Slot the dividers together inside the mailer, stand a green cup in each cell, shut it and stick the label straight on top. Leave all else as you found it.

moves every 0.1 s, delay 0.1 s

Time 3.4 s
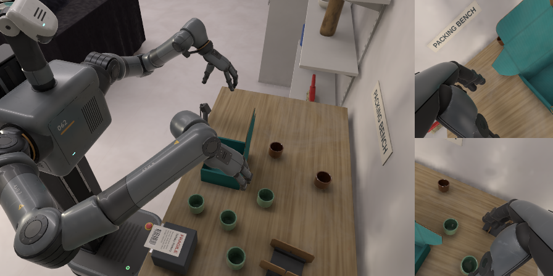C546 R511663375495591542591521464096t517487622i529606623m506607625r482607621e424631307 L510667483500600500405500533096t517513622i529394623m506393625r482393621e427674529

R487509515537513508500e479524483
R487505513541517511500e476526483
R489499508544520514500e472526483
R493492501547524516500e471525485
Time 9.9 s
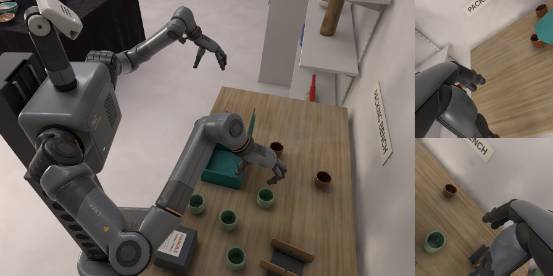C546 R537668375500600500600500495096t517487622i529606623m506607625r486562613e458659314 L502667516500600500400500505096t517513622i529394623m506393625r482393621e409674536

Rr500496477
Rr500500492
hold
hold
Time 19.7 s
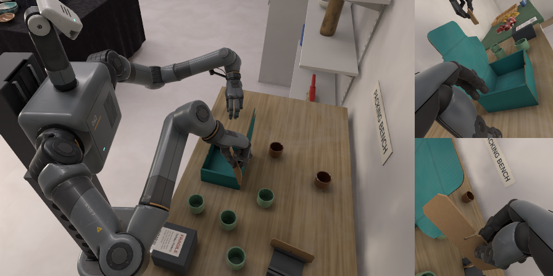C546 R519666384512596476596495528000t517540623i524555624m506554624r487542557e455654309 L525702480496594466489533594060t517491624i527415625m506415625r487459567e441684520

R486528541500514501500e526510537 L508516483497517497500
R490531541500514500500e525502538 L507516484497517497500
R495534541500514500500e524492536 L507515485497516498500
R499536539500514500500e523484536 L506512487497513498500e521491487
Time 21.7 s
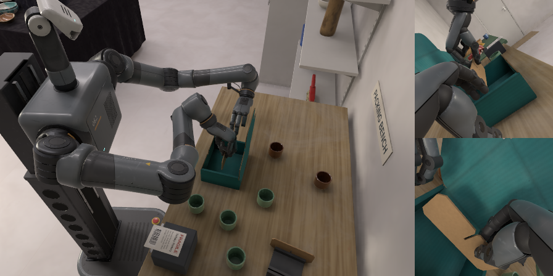C546 R517706426501597474597493478000t517540623i524555624m506554624r487542557e479650355 L530713468488591461527541587060t517491624i527415625m506415625r487459567e459679508

R500528499 L494501478501501500500
R499527500e498508503 L493503475
R499523500 L494507478
R500518500 L496511485
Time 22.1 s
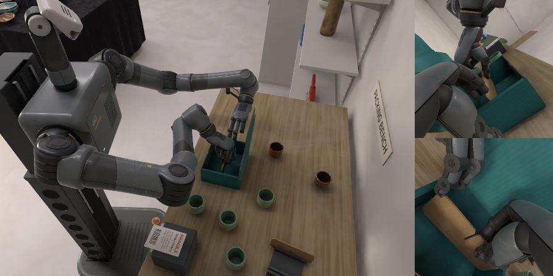C546 R517718426501597474597493478000t517540623i524555624m506554624r487542557e478654356 L527714458488592462527540587060t517491624i527415625m506415625r487459567e457682507

R500513500 L498513492
R500508500 L499514497
R500505500 L499512499
L499510500
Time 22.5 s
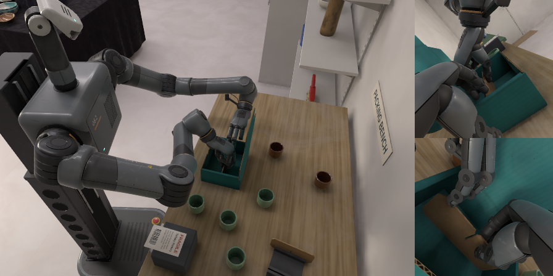C546 R517723426502597474597493478000t517540623i524555624m506554624r487542557e477657357 L526720455488591462527540587060t517491624i527415625m506415625r487459567e456685505

R499502500 L500507500
L500504500
hold
hold
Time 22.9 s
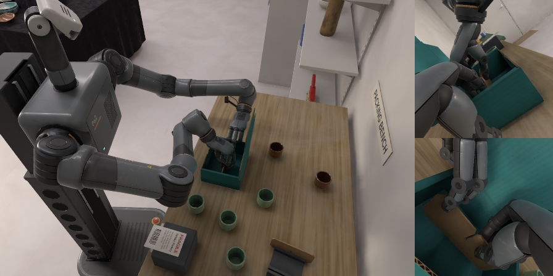C546 R517723426502597474597492478000t517540623i524555624m506554624r487542557e477657357 L526722455488591461527540587060t517491624i527415625m506415625r487459567e456685504

hold
R500500500
hold
hold
hold
R500500500 L500500500
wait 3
Rt503512496i499493497m500494497r500501499
R500501499t501503499i500498499m500498499r500501500
R500502499t500499500i500501500m500501500r500499500
Rt500499500i500501500m500502500r500499501
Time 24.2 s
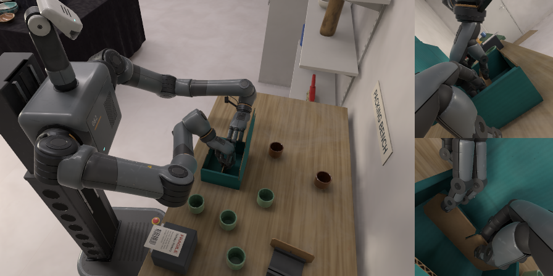C546 R517723426502597474597493478000t517540623i524555624m506554624r486543557e477657357 L526722455488591462527540587060t517491624i527415625m506415625r487459567e456685504

Rt500499500i500502500m500502500
Rt500498500i500502500m500503500
Rt500493500i501507500m500506500r500500502
Rt500491500i501508500m500508500r500499505
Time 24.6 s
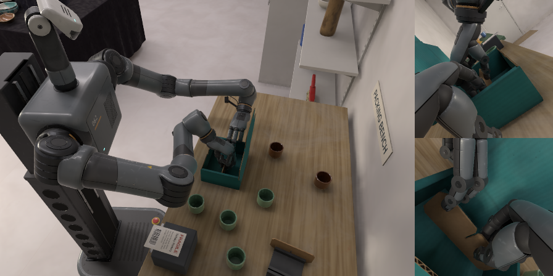C546 R517724426501597474597493478003t517538624i524558624m506557624r487542557e477657357 L526722455488591462527540587060t517491624i527415625m506415625r487459567e456685504

Ri501506500r500499505
Rr500499506
hold
Rr500500503
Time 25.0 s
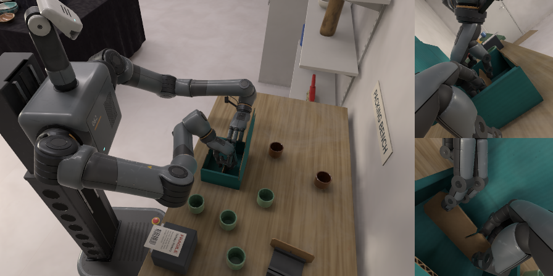C546 R517724426501597474597493478019t517529624i525565624m506564624r487541563e477657357 L526722455488591462527540587060t517491624i527415625m506415625r487459567e456685504

Rr500500502
hold
hold
R499499500
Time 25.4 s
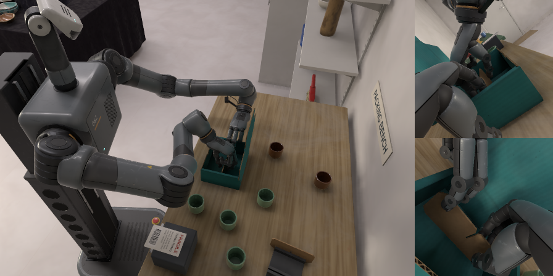C546 R517724426501597474597493478020t517529624i525565624m506565624r487540566e477657357 L526722455488591462527540587060t517491624i527415625m506415625r487459567e456685504

R499497500
R500492500
R500486500
R500478499
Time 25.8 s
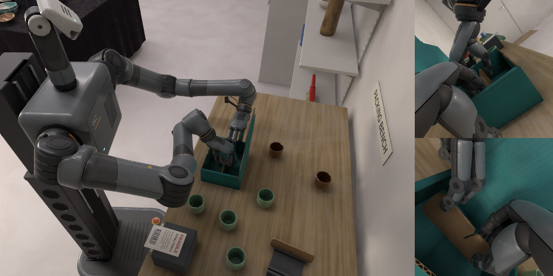C546 R517722426502597474597493478020t517529624i525565624m506565624r487540567e477657356 L526722455488591462527540587060t517491624i527415625m506415625r487459567e456685504

R499471498
R497464496500499500500e503484491
R495459494499497500500e503480488
R494454491499495500500e503473485 L500500500
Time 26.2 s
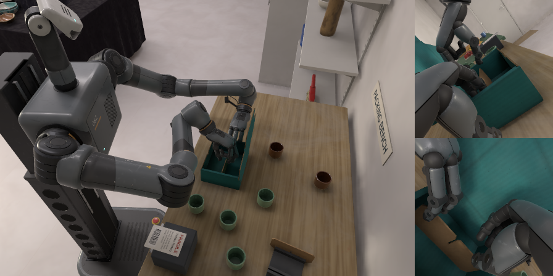C546 R516710425502597474598493479020t517529624i525565624m506565624r487540567e478652353 L526722455488591461527540587060t517491624i527415625m506415625r487459567e456685504

R492450489499493500500e503458483
R490449487498490500500e500446479 Le499501500
R490450485498488500500e494453475
R491450483498487500500e490467471
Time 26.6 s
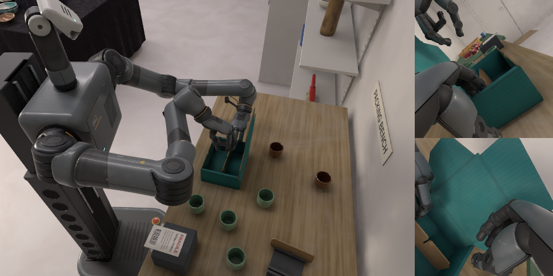C546 R513689421506596473599492490020t517529624i525565624m506565624r487540567e479635345 L526723455488591461527540587060t517491624i527415625m506415625r487459567e456685504

R494452481498487500500e487475469
R500454477498487500500
R506458474498487501500
R514462471498487500500
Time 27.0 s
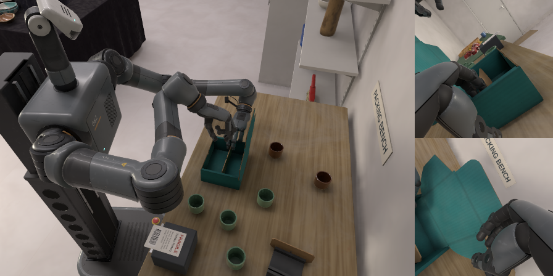C546 R510668412512595472599491510020t517529624i525565624m506565624r487540567e473623332 L526722455488591461527540587060t517491624i527415625m506415625r487459567e456685504

R520469468498487500500
R527477465498487500500
R532485464498487500500
R536494464498487500500
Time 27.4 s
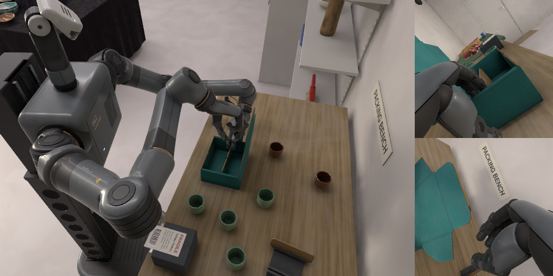C546 R519654399518594472595491530020t517529624i525565624m506565624r487540567e463619317 L526722455488591461527540587060t517491624i527415625m506415625r487459567e456685504

R537502465499487499500
R537510464499487499500
R535516465498487500500
R533521466498487500500
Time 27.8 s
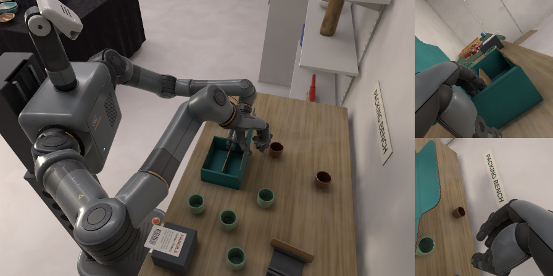C546 R535654383523594474587492549020t517529624i525565624m506565624r487540567e454621307 L526723455488591461527540587060t517491624i527415625m506415625r487459567e456685504

R530526467498486499500
R526531468498486499500
R523535468498487499500
R519538470498487499500
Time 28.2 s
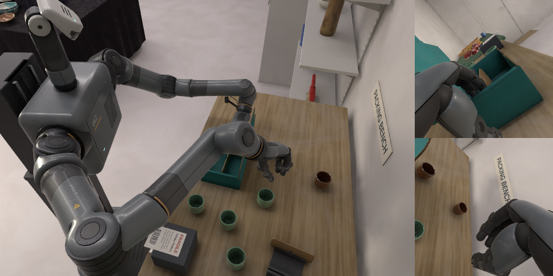C546 R548665369529593477575493566020t517529624i525565624m506565624r487540567e451626303 L526723455488591462527540587060t517491624i527415625m506415625r487459567e456685504

R515541472499487499500
R512544474499487500500
R510546474498486500500
R508547476498486499500e503512502 Le500500499
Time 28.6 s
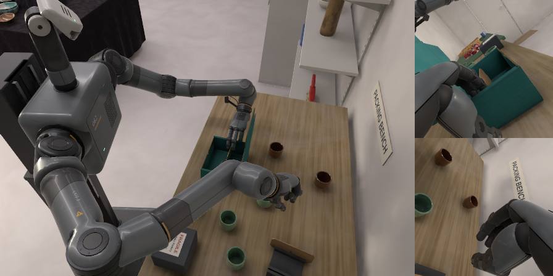C546 R556683356533592481561494579020t517529624i525565624m506565624r487540567e449632302 L526722455488591462527540587060t517491624i527415625m506415625r487459567e456685504

R507546479498487499500
R507541483498488499500
R506535486498490500500
R505525490499493500500
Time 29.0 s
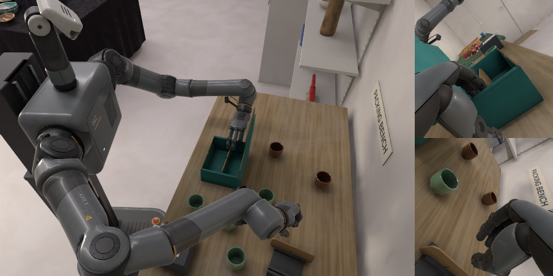C546 R559702347538592486544496589020t517529624i525565624m506565624r487540567e451639303 L526722455488592462527540587060t517491624i527415625m506415625r487459567e456685504

R504514495500496500500
R501507498
hold
hold
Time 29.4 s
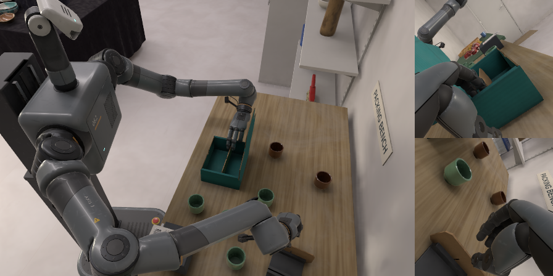C546 R561710344538592488538496592020t517529624i525565624m506565624r487540567e453644305 L526723455488591462527540587060t517491624i527415625m506415625r487459567e456685504

hold
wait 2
R501499500
hold
hold
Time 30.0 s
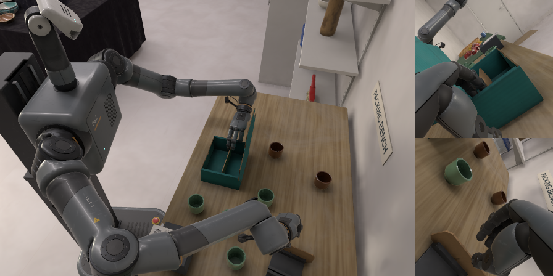C546 R561710344538591488538496592020t517529624i525565624m506565624r487540567e453644305 L526722455488591462527540587060t517491624i527415625m506415625r487459567e456685504

hold
R499504501499500500500
R498508501
R498514500
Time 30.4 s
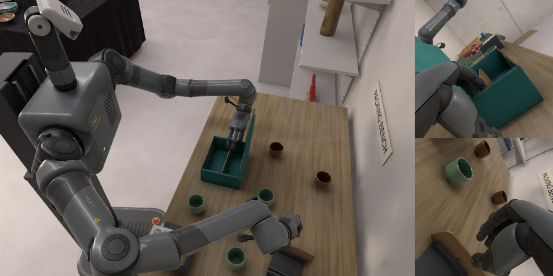C546 R561712344538591487538497592020t517529624i525565624m506565624r487540567e454644305 L526722455488591462527540587060t517491624i527415625m506415625r487459567e456685504

R498519500500499499500
R498521500
R499517500
R499512500
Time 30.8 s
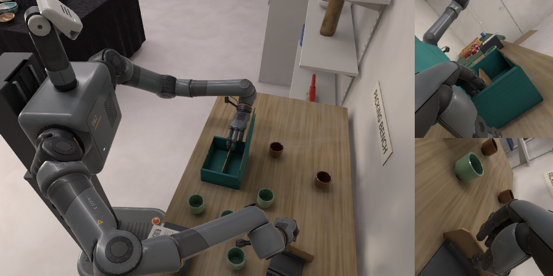C546 R560719344539591487538497593020t517529624i525565624m506565624r487540567e454648306 L526723455488591462527540587060t517491624i527415625m506415625r487459567e456685504

R500507501
hold
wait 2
Rt500505500i500496500m500496500
hold
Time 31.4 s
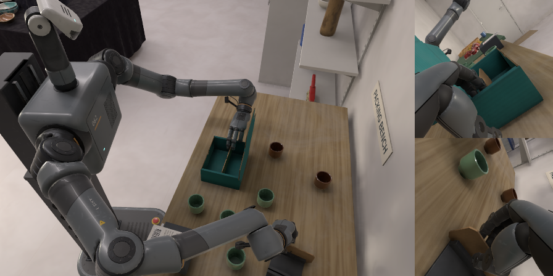C546 R561722345539591487537497593020t517529624i525565624m506565624r487540567e454650307 L526723455488591462527540587060t517491624i527415625m506415625r487459567e456685504

Rt500505500i500496500m500496500
Rt500505500i500496500m500495500
Rt500504500i500496500
Rt500504500i500496500m500495500
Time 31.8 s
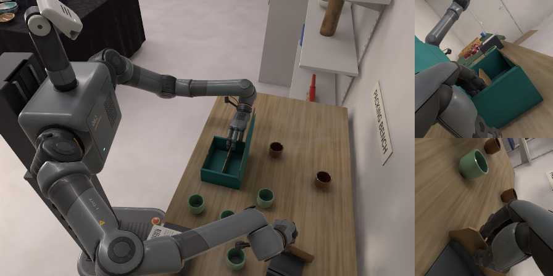C546 R561722345539591487537497593009t517534624i525560624m506560624r487540567e454650307 L526723455488591462527540587060t517491624i527415625m506415625r487459567e456685504

Rt500505500i500495500m500495500
Rt500505500i500495500m500495500
Rt499500500i500495500m500499500
Rt501508497i500497499m500497498
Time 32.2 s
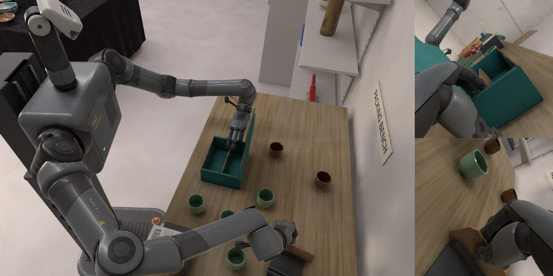C546 R561722345539591487537497593000t517538624i524556625m506555625r487540567e454650307 L526722455488591462527540587060t517491624i527415625m506415625r487459567e456685504

Rt503524489i499490495m500490494r500500498
Rt506537480i499484491m500484490r500500497
Rt506538478i498481490m500482489
Rr500500497
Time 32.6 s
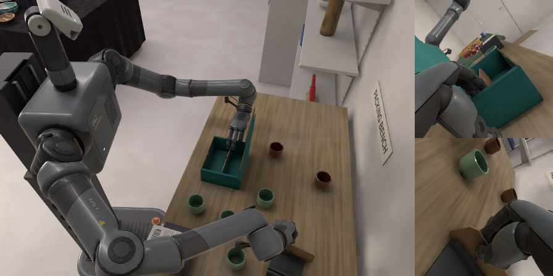C546 R561722344539591487537497593000t517541623i524555624m506554624r487540565e454650307 L526723455488591462527540587060t517491624i527415625m506415625r487459567e456685504

Rt506536479r500500497
hold
Rr500500497
R500499500
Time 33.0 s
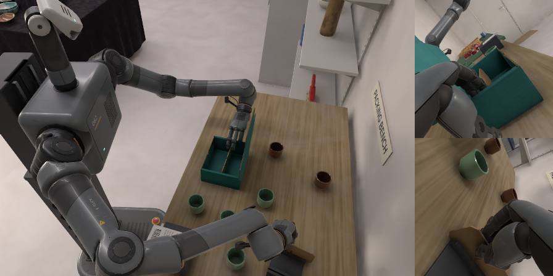C546 R561722344539591487537497593000t516541623i524554624m506554624r487540561e454650307 L526723455488591462527540587060t517491624i527415625m506415625r487459567e456685504

R500496500e500494499
R499491500r500501498
R499486501
R497481503
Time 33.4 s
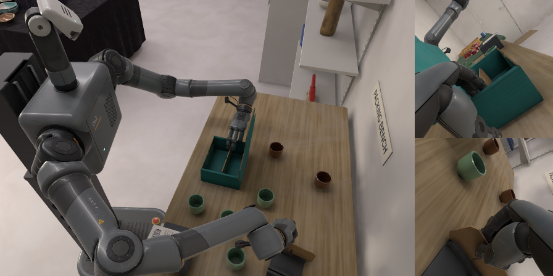C546 R560719345539591487537497593000t516541623i524555624m506554624r487541559e454648306 L526723455488591462527540587060t517491624i527415625m506415625r487459567e456686504

R493474507r500501498
R488468513
R483463520
R479460524
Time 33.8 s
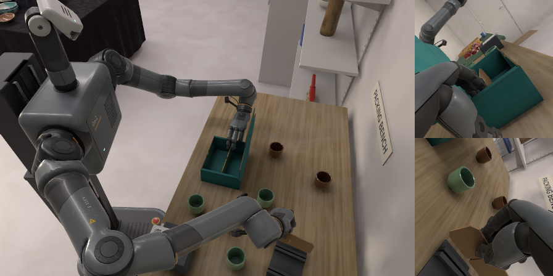C546 R556708349539591487537497593000t516541623i524555624m506554624r487542556e451642303 L526723455488591462527540587060t517491624i527415625m506415625r487459567e456686504

R478460526e488476492
R478461528
R478462528
R478461529
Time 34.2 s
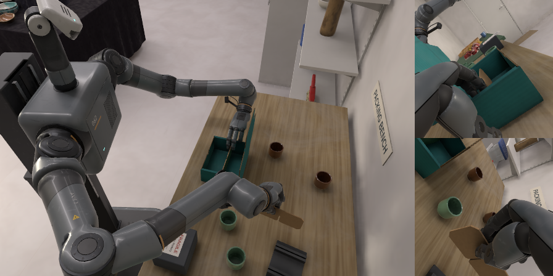C546 R547690361539591487537497593000t516541623i524555624m506554624r486542556e446633300 L526722455488591462527540587060t517491624i527415625m506415625r487459567e456685504

R478461529
R478462530500501500500
R477464531
R477463532
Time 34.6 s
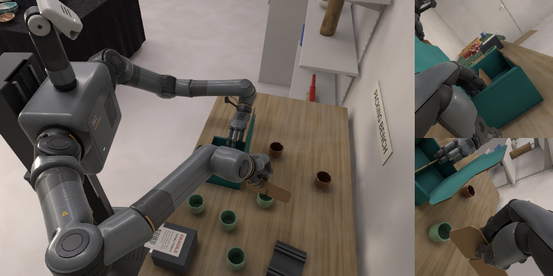C546 R537674374539591487538497592000t516541623i524555624m506554624r486542556e444627299 L526722455488591462527540587060t517491624i527415625m506415625r487459567e456685504

R477464532
R477466533t507535479r500501500e507487507
R476467535e509485509
R475468536
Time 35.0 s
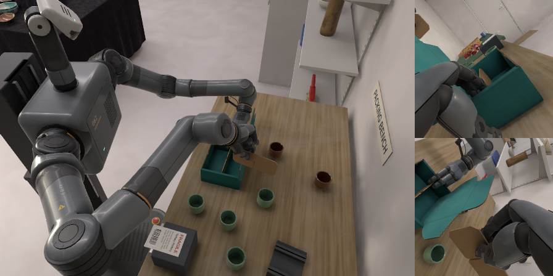C546 R525657390539591486538497592000t517542623i524555624m506554624r486543556e446620302 L526722455488591462527540587060t517491624i527415625m506415625r487459567e456685504

R475470537
R474474538
R474477539
R475483541500499500500
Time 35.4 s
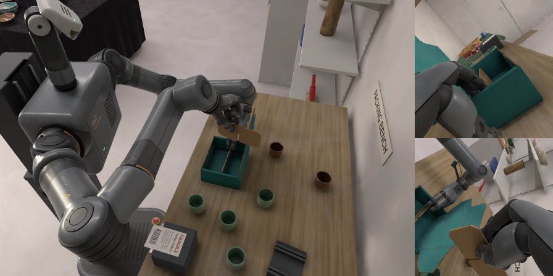C546 R516646404539591486538497592000t517542622i524555624m506554624r486543556e451616306 L526723455488591462527540587060t517491624i527415625m506415625r487459567e456685504

R476490543500498500500e522491525
R477501543501497500500e521493526
R481512541501496500500
R485524536500496500500
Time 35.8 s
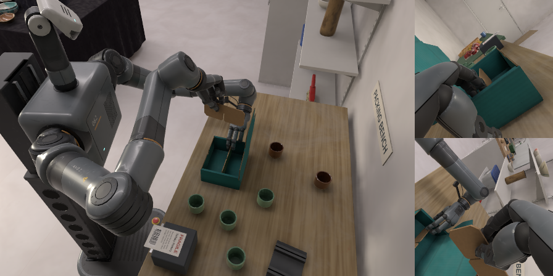C546 R506644423539591488535497594000t517542622i524555624m506554624r486543556e461612316 L526722455488591462527540587060t517491624i527415625m506415625r487459567e456685504

R491535530500496500500
R497543523501495500500
R501548516501495500500
R505551509501496500500e508526505
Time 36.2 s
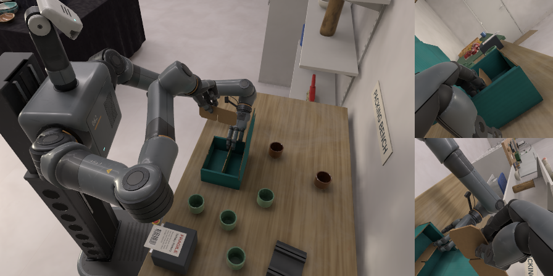C546 R503660435540591490529497596000t517542622i524555624m506554624r486543556e469618326 L526723455488591462527540587060t517491624i527415625m506415625r487459567e456685504

R507552505500496500500
R508552502500496500500t507535480i498480490
R511552498
R511549496501498500500
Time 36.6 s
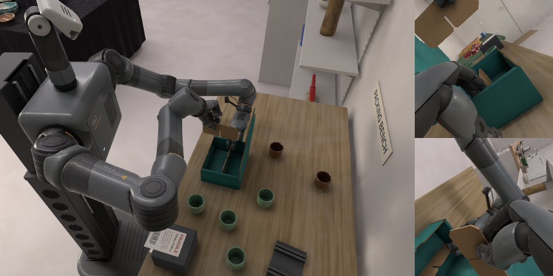C546 R506682437540591493524497597000t517541623i524555624m506554624r486543556e472631328 L526722455488591462527540587060t517491624i527415625m506415625r487459567e456685504

R510543495
R508534495
R505522496
R503511498
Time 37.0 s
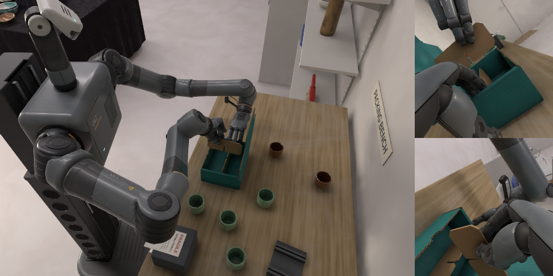C546 R510699435540592494523497597000t517541623i524555624m506554624r486543556e472643327 L526723455488591462527540587060t517491624i527415625m506415625r487459567e456685504

R501504500
R500501500
hold
hold
R501501500
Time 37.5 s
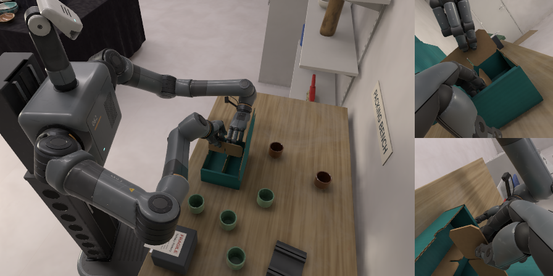C546 R511701435540591494523497597000t517541623i524555624m506554624r486543556e471645327 L526723455488591462527540587060t517491624i527415625m506415625r487459567e456685504

R502503499501500499500
R504507499502499499500
R505510498502499499500
R504513498
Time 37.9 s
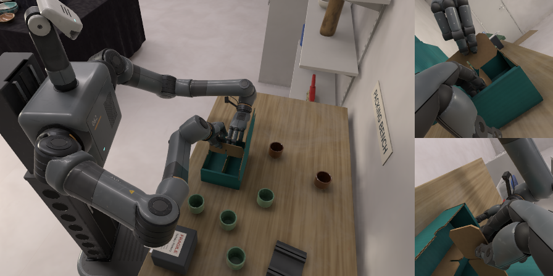C546 R512703435541591496522495597000t517541623i524555624m506554624r486543556e471646326 L526722455488591462527540587060t517491624i527415625m506415625r487459567e456685504

R502514499501500499500
R501513500501500499500e498508499
R500512500
R500511500
